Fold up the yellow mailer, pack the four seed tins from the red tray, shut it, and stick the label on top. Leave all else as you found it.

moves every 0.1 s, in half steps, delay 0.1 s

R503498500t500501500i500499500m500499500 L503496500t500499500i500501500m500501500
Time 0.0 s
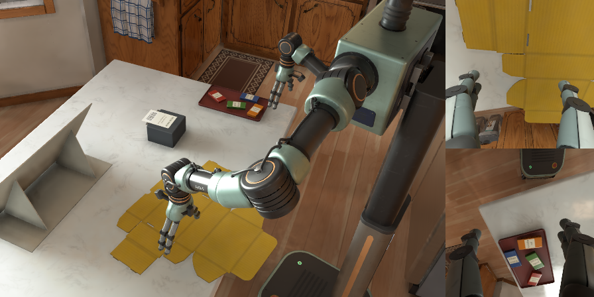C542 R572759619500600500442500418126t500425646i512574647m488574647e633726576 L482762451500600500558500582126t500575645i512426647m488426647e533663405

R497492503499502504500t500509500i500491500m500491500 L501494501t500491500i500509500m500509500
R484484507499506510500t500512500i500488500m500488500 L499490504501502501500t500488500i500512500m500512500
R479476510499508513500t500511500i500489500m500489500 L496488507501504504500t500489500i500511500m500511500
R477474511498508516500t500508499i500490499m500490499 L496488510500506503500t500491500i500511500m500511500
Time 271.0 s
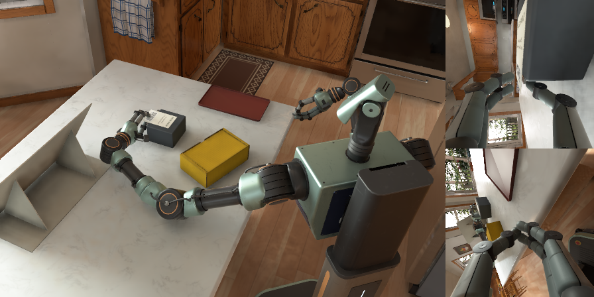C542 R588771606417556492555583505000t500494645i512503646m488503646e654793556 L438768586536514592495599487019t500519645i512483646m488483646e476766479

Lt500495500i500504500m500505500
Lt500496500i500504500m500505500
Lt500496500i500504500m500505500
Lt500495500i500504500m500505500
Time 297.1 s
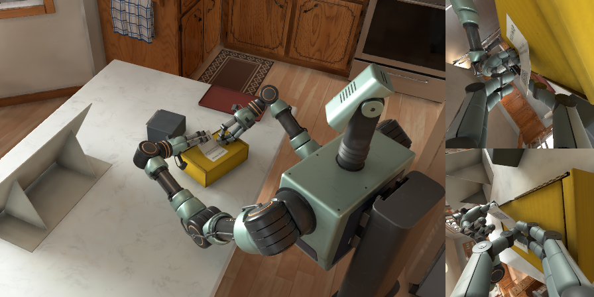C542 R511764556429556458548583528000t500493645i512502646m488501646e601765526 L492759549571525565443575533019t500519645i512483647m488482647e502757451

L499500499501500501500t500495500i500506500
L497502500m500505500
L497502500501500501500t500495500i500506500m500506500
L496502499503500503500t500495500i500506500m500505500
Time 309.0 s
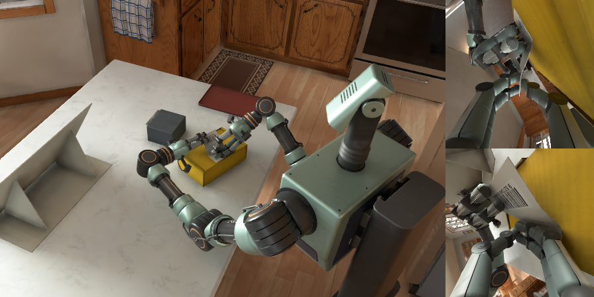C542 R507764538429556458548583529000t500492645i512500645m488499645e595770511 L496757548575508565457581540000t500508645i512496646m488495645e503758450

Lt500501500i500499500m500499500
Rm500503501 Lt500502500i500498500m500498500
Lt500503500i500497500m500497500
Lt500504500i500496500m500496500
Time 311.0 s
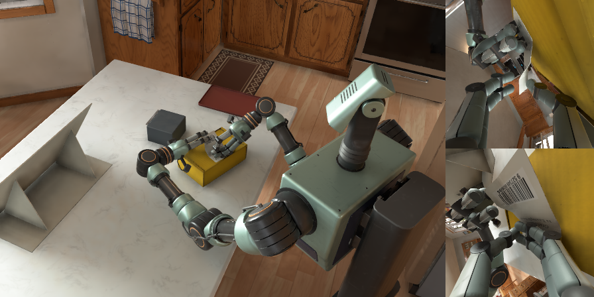C542 R507764538429556458548583529000t500492644i512500645m488499645e595770511 L495758549576508565457581539019t500519645i512483647m488484646e503758450

L491494508
R501510496t500501500 L490492507
hold
Ri500502501
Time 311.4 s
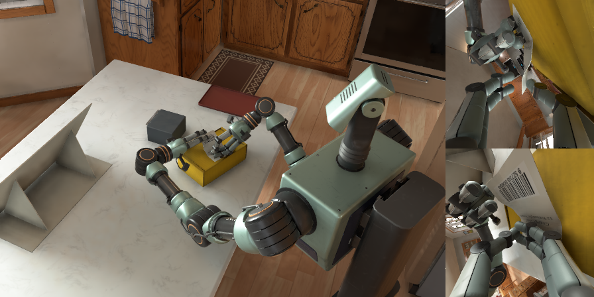C542 R506764538428556458548583529000t500492644i512500645m488499644e594770510 L494757550576508565458582539019t500519645i512483647m488484646e502756452

Lt500499500
Rt500500499
L499496501
Ri500502500 L504498496508500509500
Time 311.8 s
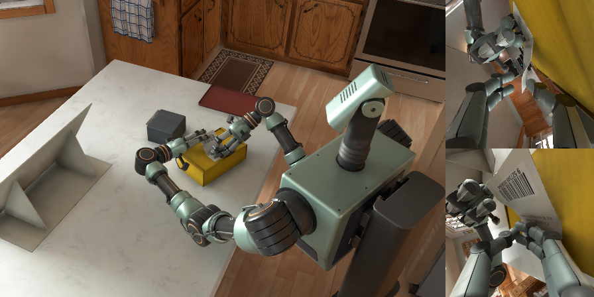C542 R506764538428556458548583529000t500491644i512500645m488499644e594770510 L494757550576508565458581539018t500519646i512483647m488484646e501756452

Rm500506502 L510500490515502516500
L510504487522504523500
L507506490527504524500
L504504493528504526500
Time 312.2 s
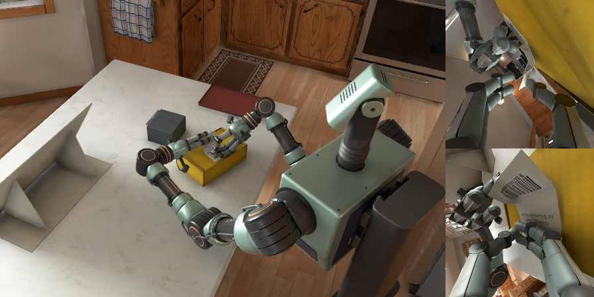C542 R506765538429556458548583529000t500491643i512499645m488499644e594770510 L495758549576509565449570550018t500519646i512483647m488484646e503758451

L504506496528504526500
L503506497528504526500
L501506499527504524500t500501500
L500504497528504526500
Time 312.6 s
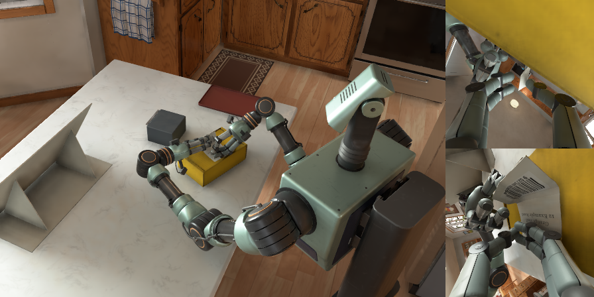C542 R506765538429556458548583529000t500491643i512499645m488498644e594770510 L496759548576510565440548564018t500518646i512483647m488484646e503758450

Ri500502501 L500504497528504526500
L500504500528502526500
L499504501528500526500
L499502501524500521500
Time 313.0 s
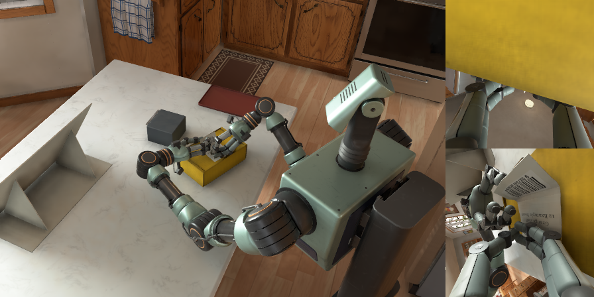C542 R506765538429556458548583529000t500491643i512499645m488498644e594770510 L495761548575510565434518573019t500519646i512483647m488484646e503759450

Rm500507502 L497502503520500517500
L496500504515500513500
L496498504511500509500
hold
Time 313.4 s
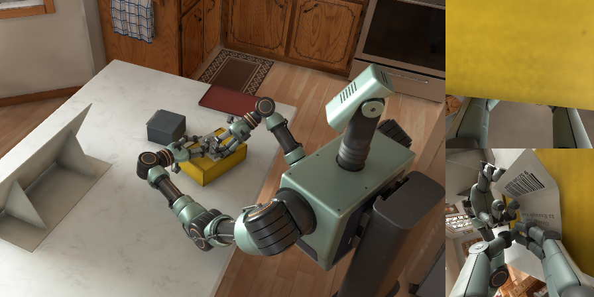C542 R506765538429556458548583529000t500491643i512499645m488498644e594770510 L494761549574510566433504574019t500519646i512483647m488484646e503758450

L500498500501500501500t500499500
hold
Rt500500499
Rt500499500
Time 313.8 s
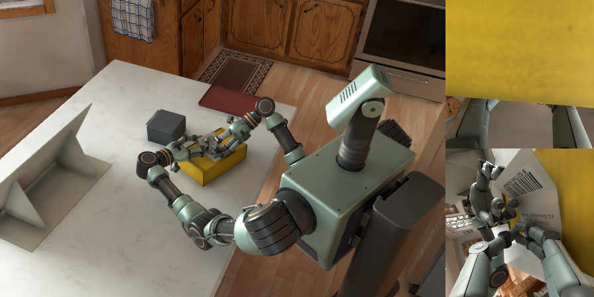C542 R506765538429556458548583529000t500491643i512499645m488498643e594770510 L494761549574510566433502574018t500519646i512483647m488484646e503758450

Rt500500501
Rt500500501 L500498500
Rt500501500 L497498503497500497500
L494496506496500496500
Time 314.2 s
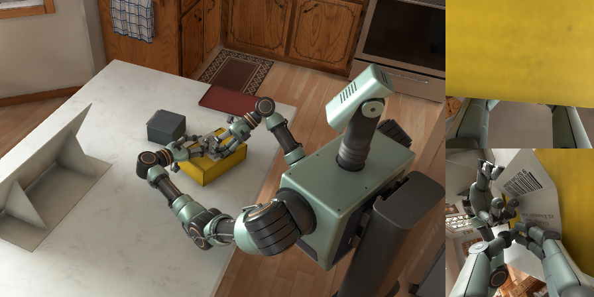C542 R506765538429556458548583529000t500490644i512499645m488498643e594770510 L494761550574510566433502574018t500519646i512483647m488484646e503758450

L493496504t500501500
L493496504497500497500
L491498506
L493496504499498499500
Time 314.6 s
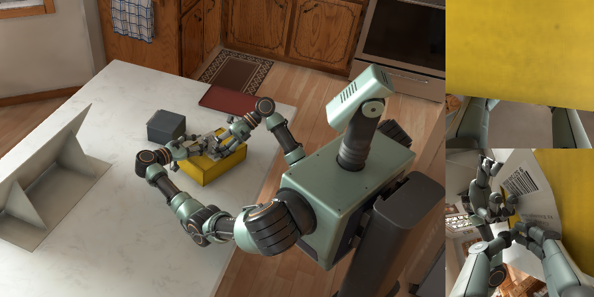C542 R506765538428556458548583529000t500490643i512499645m488498643e594770510 L493761551575510566434507575017t500517645i512482647m488484646e501756452

Li500502499
Lt500504501i500503499
hold
Lt500505501i500504499
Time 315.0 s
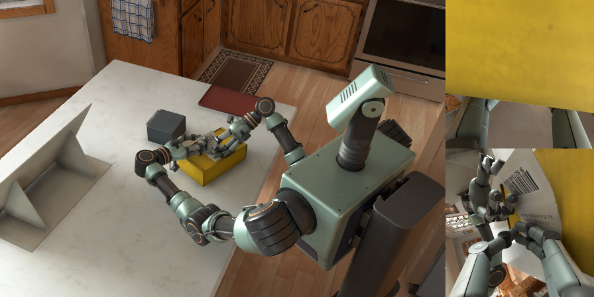C542 R506765538429556458548583529000t500490643i512499645m488498643e594770510 L493761551574510566433507574018t500518645i512482647m488484646e501755452

R503512497 Lt500501500i500501500
R503514497m500508503 Lt500498500
L500500500
Rt500500499 L499500501i500499500
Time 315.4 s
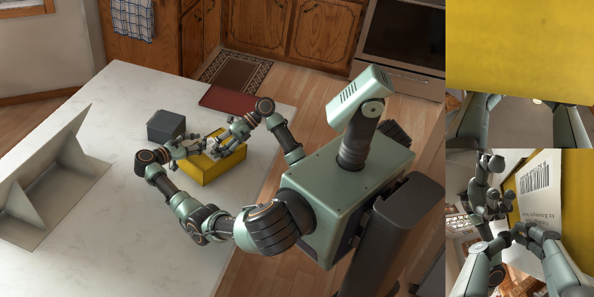C542 R506765538428556458548583529000t500490644i512499645m488498643e594770510 L492761551574510566433507574019t500520646i512484646m488484646e501755452

Rt500500499 L496500504
Rt500500499
R501514496t500500501 L499500501
hold
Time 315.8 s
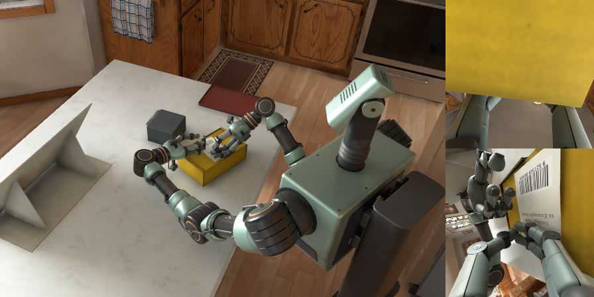C542 R506765538429556458548583529000t500489643i512499645m488498643e594770510 L491761552574510566433507574018t500518646i512483646m488484646e500754453

Rt500501500
Rt500501500
hold
R494512491499494501500 L493492493494498500500
R486512483497484500500 L480482486489496500500
R478512477499480499500 L468468476482494498500
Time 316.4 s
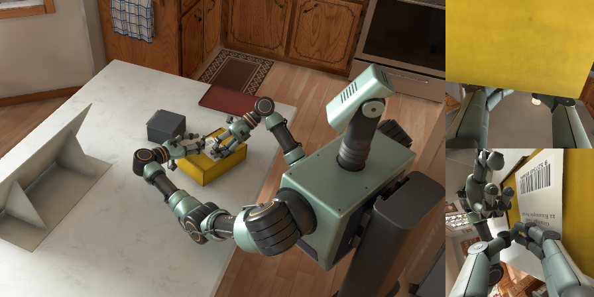C542 R506765538430556456547583531000t500490644i512499645m488498643e594769511 L490760551574512567432509573018t500518646i512483646m488484646e500754453

R475510477499478499500 L456458470475492494500
R476510476500480500500 L462458470475492491500
R478510477501480499500 L469462474479492490500
R492510489 L476468479482492490500
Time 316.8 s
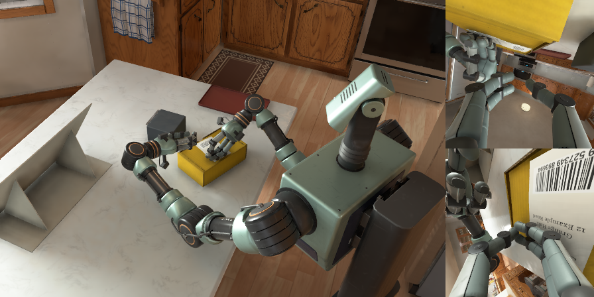C542 R502765534438557446543582538000t500490644i512499645m488498643e587765512 L482752546570520568429524566018t500518646i512483646m488484646e496754449

R508510503500494497500 L476468479482494493500
R518510513 L480470480483494491500
R524510519501500499500 L483470480485492490500
R525510520501502499500 L486472480485492490500
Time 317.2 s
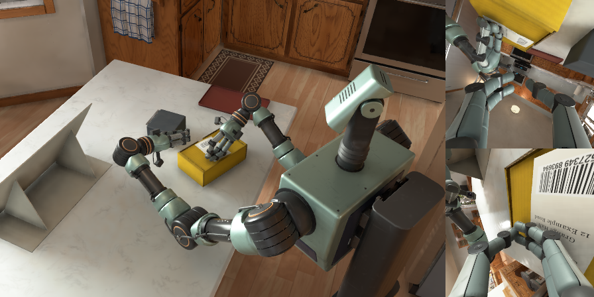C542 R502765534441559444542581541000t500490644i512499645m488498643e586764514 L477746541568524569428536559018t500518646i512483646m488484646e492752447

R527510521501500496500 L486470480483492489500
R524510521501500496500 L485468479480492486500
R522510520 L483466474477492483500
R525510520 L485466479477490483500
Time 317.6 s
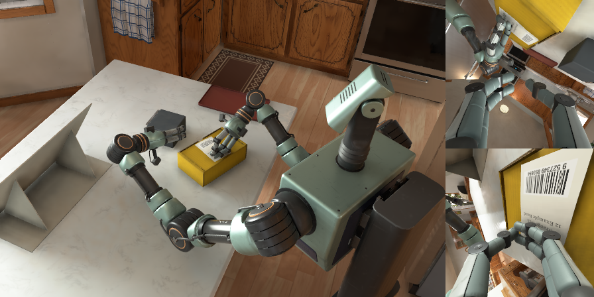C542 R506765538442560445543580542000t500490644i512499645m488498643e589764517 L473740537566528570428551548018t500518646i512483646m488484646e489752444

R525510520500500497500 L492476486480490483500
R514510523 L499486493487494490500
R498510527 L501494499
R487512527 L501498501499500499500
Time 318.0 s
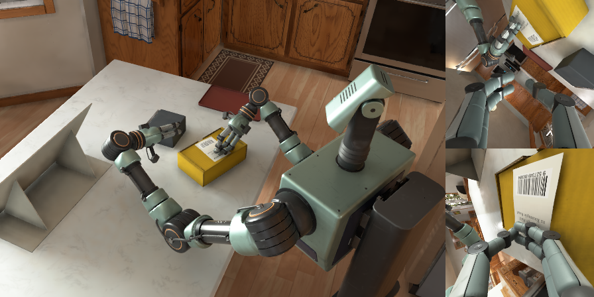C542 R509765542443561445544579542000t500490644i512499645m488498643e591764521 L471736534565530570431562538018t500518646i512483646m488484646e486750443

R481512527
R481512527
R480512525
R482512513
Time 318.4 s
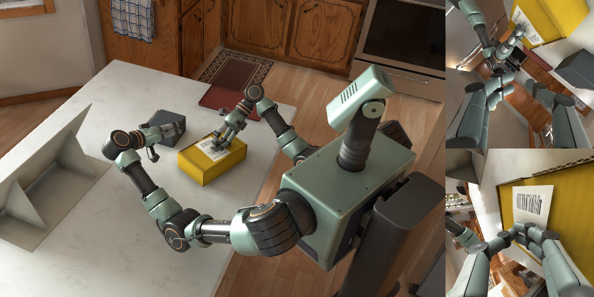C542 R506765547443561445544579542000t500489644i512497644m488498643e589760525 L471736534565530570432563537018t500518646i512483646m488484646e486750443

R480512494
R477512483
R476512476500500500500
R478512474
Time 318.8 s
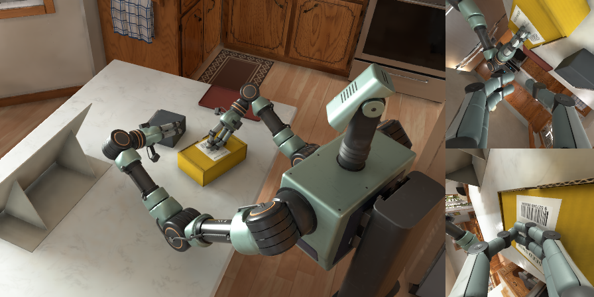C542 R502765547443562446544579543000t500490644i512499645m488498643e586758525 L472736534565530570432563537018t500518646i512483646m488484646e486750443

R476512473
R476512476
R476512476
R478512474
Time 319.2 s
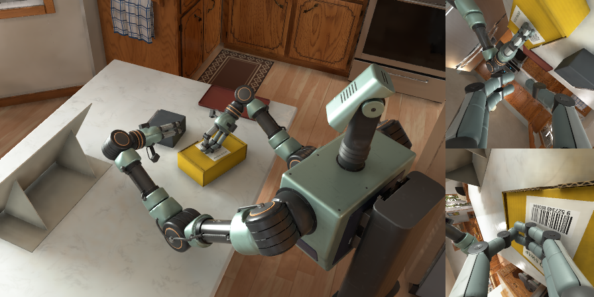C542 R497765543443562446544578543000t500490644i512499645m488498643e582757521 L472736534565530570432563537018t500518646i512483646m488484646e486750443

R478510474
R477512489
R479512504
R480512517m500508503
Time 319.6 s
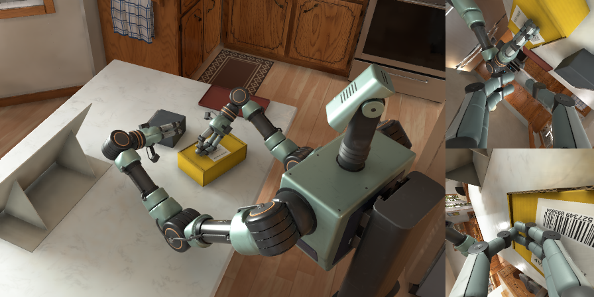C542 R493765540443562446544579543000t500490644i512499645m488498643e579756519 L471736534565530570432563537018t500518646i512483646m488484646e486750443

R481512521
R481512524
R484512524
R497512523
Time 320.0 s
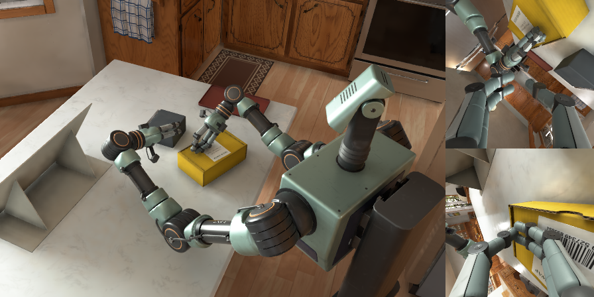C542 R488766544443562446544579543000t500490644i512499645m488498643e577752523 L471736534565530570432563537018t500518646i512483646m488484646e486750443

R511512523
R522512523
R528512523
R530512521
